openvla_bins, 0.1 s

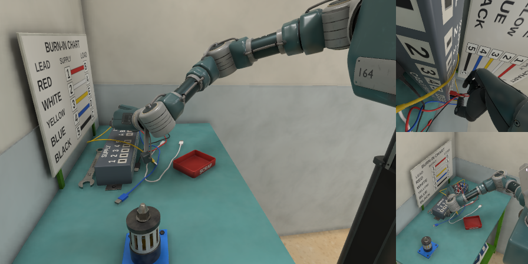R -226 -21 753, -10 5 99, -99 -13 -9, 14, tips 16 27 106, 17 68 108, 7 43 71, -10 41 62, -22 40 56. Base. Camera 1194, 4 -92 -39

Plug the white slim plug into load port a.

130 124 128 118 129 129 35 128 128 128 128 128 128 128 128 128 128 128 128 128 128 129 128 128 128
